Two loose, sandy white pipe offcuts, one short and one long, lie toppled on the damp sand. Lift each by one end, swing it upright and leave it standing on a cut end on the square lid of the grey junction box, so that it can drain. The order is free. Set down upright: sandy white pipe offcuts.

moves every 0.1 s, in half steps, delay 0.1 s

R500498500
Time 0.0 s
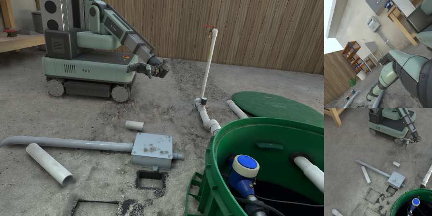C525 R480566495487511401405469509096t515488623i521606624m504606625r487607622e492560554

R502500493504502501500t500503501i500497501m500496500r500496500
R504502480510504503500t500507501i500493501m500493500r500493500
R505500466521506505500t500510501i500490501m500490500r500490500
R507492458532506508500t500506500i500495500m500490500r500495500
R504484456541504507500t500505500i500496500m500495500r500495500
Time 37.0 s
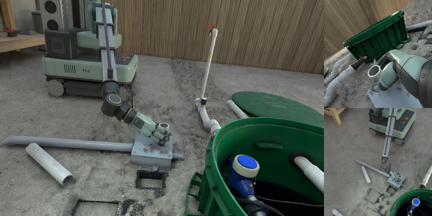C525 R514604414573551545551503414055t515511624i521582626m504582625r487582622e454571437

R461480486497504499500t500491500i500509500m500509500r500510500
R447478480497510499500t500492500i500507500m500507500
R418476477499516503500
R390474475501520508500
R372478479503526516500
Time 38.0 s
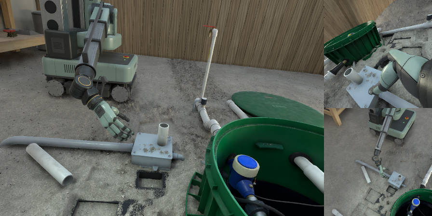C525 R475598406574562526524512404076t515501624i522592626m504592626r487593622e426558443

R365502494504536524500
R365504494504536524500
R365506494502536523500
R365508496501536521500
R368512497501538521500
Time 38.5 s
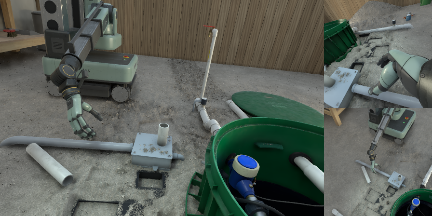C525 R448600404568573511497517402076t515501624i522592626m504592626r487593622e409551451

R367514495499538522500
R367516495496536520500
R367518495496536520500
R368522497495536521500
R373526495493536522500
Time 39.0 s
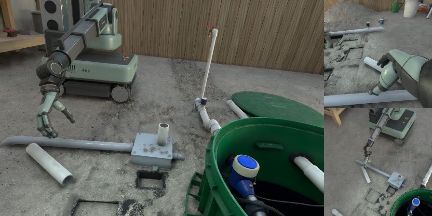C525 R415604403555583491464513408076t515501624i522592626m504592626r487593622e395551458

R386530495490532520500
R404532493489528518500
R432532492492520513500
R457530492495512510500
R481524494
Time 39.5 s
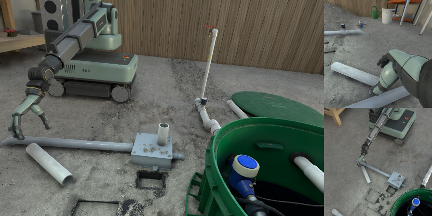C525 R390610401539588474443502418076t515501624i522592626m504592626r487593622e386557461

R492514496
R499506498
hold
hold
hold
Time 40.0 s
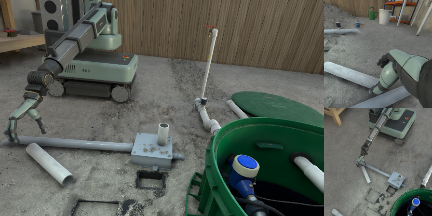C525 R388614400536589473441500419076t515501624i522592626m504592626r487593622e386560461

R505514496t500503500i499499500m500497500r500497500
R512532492500502500500t500505500i499497500m500495500r500496500
R521552487m500495500r500495500
R526562485502502499500t500505500i500497500m500495500r500495500
R526560483t500505500i500497500m500495500r500495500
R520550485m500495500r500495500
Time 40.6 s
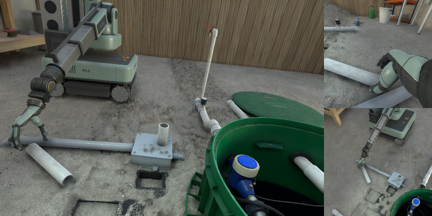C525 R391622398536589473440500420066t515506624i521589626m504586626r487587622e389567458

R516536490t500504500i500498500m500495500r500495500
R511524494t500504500i500497500m500495500r500495500
R507512496t500504500m500495500r500495500
Rt500504500i500497500m500495500r500495500
Rt500504500i500497500m500494500r500495500
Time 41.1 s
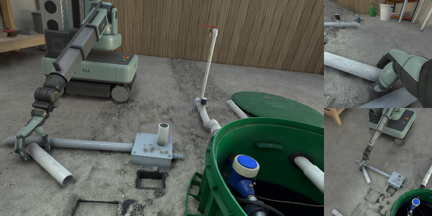C525 R394630396536589473440500420055t515512624i521585626m504579626r487580622e391575455

Rt500504500i500497500m500494500r500495500
Rt500504500i500497500m500494500r500495500
Rt500504500i500496500m500494500r500494500
Rt500504500i500495500m500494500r500494500
Rt500499500i500495500m500500499r500494500
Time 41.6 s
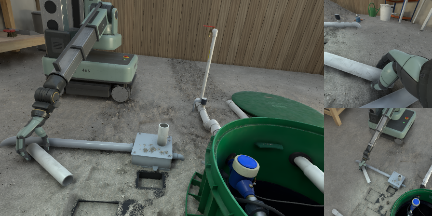C525 R394630395536589473440500420043t515517625i521580626m504570626r487572622e392575455

Ri501494500r500494500
Ri501493499r500494500
Ri500493500r500499500
Ri500494500
Ri500495500r500500499
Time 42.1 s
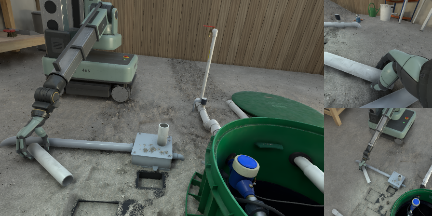C525 R394630395536589473440500420040t515515625i521570625m504570625r487566622e392575455

Rt501514498i500494498m500497499r500497499
Rt502527494i499489496m500494498r500496499
Rt502528493i499488496m500494498
Rt502525494i499486496
Rt502527493i500483495m500494498r501495499
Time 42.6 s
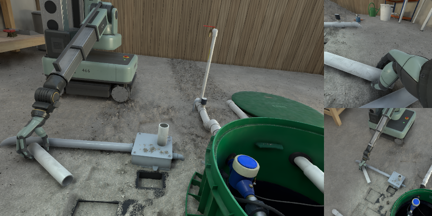C525 R394630395536589473440500420035t515519624i521569625m504568624r487566622e392575455

Rt502530492i500482495m500493498
Rt501522495i500486496m500495499
hold
R500496500
R502488499501500504500
R504478499503500509500
R509460495506498517500
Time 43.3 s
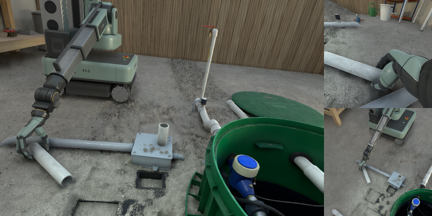C525 R394630395536590474440500420035t515519624i521569625m504568625r488565622e392574455

R512444492509498526500
R517428488510498535500t501524494i499486496
R522422484510496541500t501527493i499484495m501494498
R527420480509494544500t502530492i499482495m501493498r500495498
R531424479507492544500t502532490i499481494
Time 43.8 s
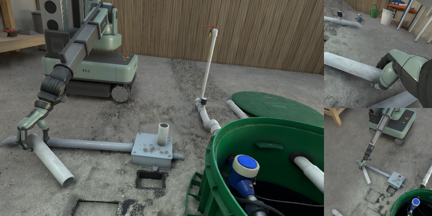C525 R396618394517597480442493419035t515519624i521569625m504568624r488565622e401562452

R535430478504490543500t502532491
R538432474504488543500
R541436473504486543500
R543438470506486542500
R545444470506484542500
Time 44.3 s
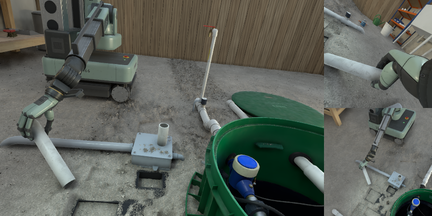C525 R403603389485598485454479414034t515519624i520569625m504568624r487564621e418551446

R550446468508484542500
R552452465508482542500
R555456464509482539500
R557458463509480539500
R557456463511480538500
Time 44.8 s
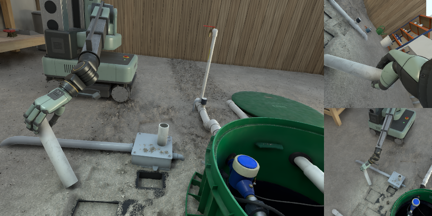C525 R412592381456589487473473408034t515519624i520569625m504568624r487565621e434545439

R562448464511478538500
R564438465512478536500
R573430473512478536500
R581428478514476535500
R593432489516476535500
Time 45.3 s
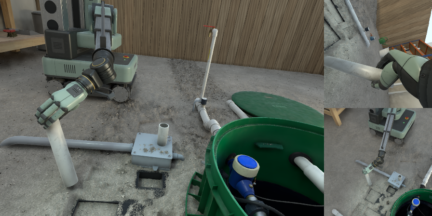C525 R425579373434574486496478403034t515519624i520569625m504568624r487564621e450539432

R602436496517476532500
R611444508517476532500
R619454520516476528500
R619460539514476523500
R616466555510476518500
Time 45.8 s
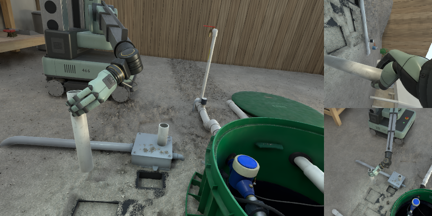C525 R448566373420558481518493402034t515519624i520569625m504568624r487564621e472531433

R608472573506476511500
R601478584504476505500
R596484589500476500500t501531490i500481494m500492497r500497499
R597490591499476498500
R597496591499478498500
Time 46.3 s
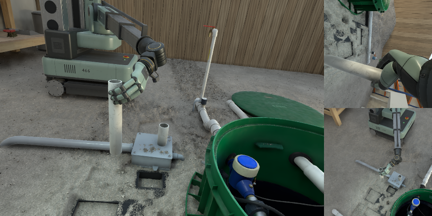C525 R470561386420552470535500406034t515519624i520569625m504568624r487564621e488526450

R594502588500482500500
R585510581500486500500
R572516568500488500500
R554522551
R536522532502494499500
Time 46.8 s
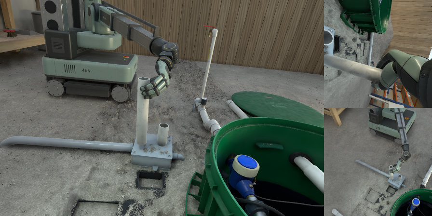C525 R492562406426552458549499413034t515519624i521569625m504568624r487564621e500528470

R519516517
hold
hold
hold
hold
R500500500
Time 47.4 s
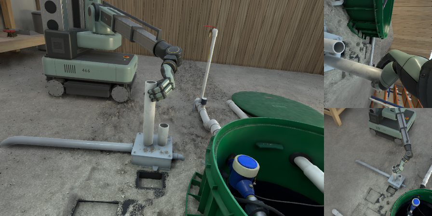C525 R497566410427552456551500414034t515519624i521569625m504568624r487564621e503531474

R499506498501500504500
R499510498500500506500
R497510497
R497508499
R498508501
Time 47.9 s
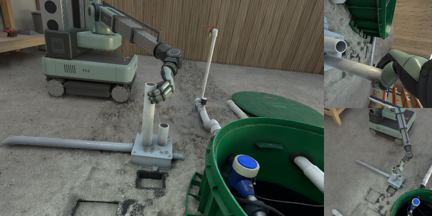C525 R497568409425550456551502414034t515519624i521569625m504568624r487564621e504533474

R500508500
R500508500
R500508500
R498496501
hold
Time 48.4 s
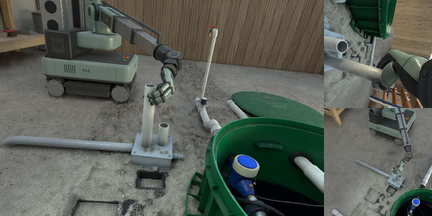C525 R497569409425550456551501414034t514519624i521569625m504568624r487564621e504534474

hold
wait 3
Rt501518497i500489498m500495499r501498500
R501498502501500502500t500502500i500499500m500499500r500499500
Rt500499500i500501500m500501500r500501500
hold
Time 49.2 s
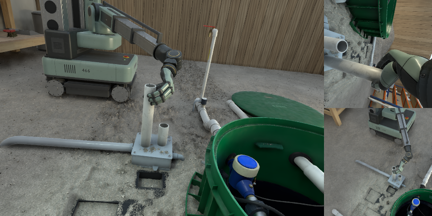C525 R497569409425550456551502414036t514518624i521570626m504568624r487565622e504534474

Rt500501500i500501500m500501500r500502500
Rt500500499i500501500m500501500
Rt500497500i500504500m500504500r500504500
Rt500494500i500509500m500509501r500511500
Rt501494501i500509500m500510501r500515500
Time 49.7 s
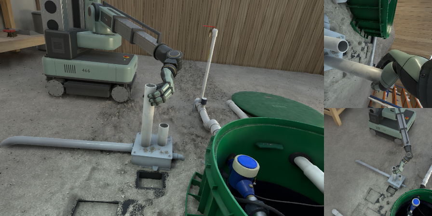C525 R497569410425550457551502414043t514515624i521574626m504572625r487569621e504534474

Rt501497500m500508500
Rt501500500m500504500
Rt500501500
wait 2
R503488503t500499500i500502500m500501500r501501500
R508480506t500496500i500505500m500505500r501505500
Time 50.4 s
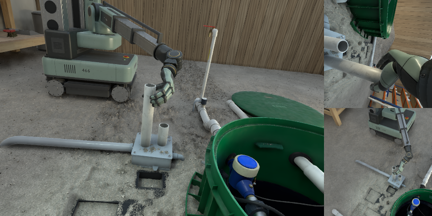C525 R497569410425550457551502414055t515511624i521581625m504582625r487582621e504534474

R518464511t500493500i500508500m500508500r500508500
R526452514t500490500i500510500m500510500r500510500
R537434521t500490500i500510500m500510500r500510500
R545422527r500506500
R551414531
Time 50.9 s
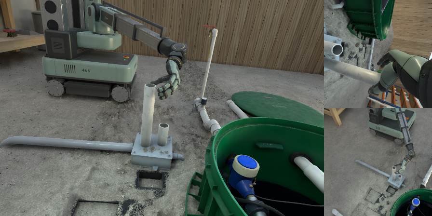C525 R502559412425550457551502414080t515500624i521595626m504594625r488595622e508527476

R553414532
R548420530
R543430527
R532446521
R524460515
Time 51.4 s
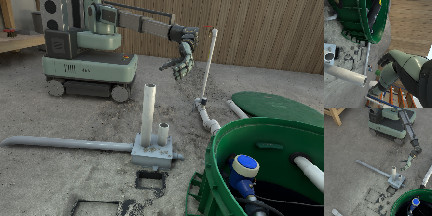C525 R513543419425550457551502414083t515498624i521596626m504596625r488596622e517512481

R513476508
R506488504
hold
hold
hold
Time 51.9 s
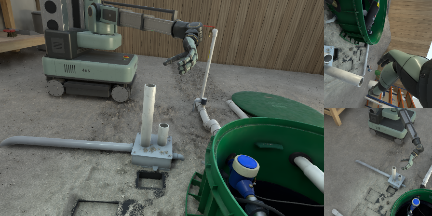C525 R516539420425550457551503414083t515498624i521596626m504596625r488596622e521508483

hold
hold
hold
hold
hold
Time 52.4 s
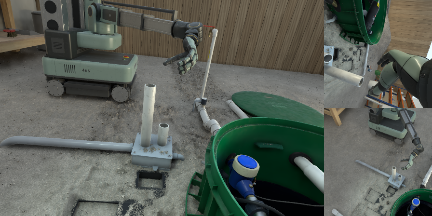C525 R516539420425550457551502414083t515498624i521596626m504596625r488596622e521508483

done
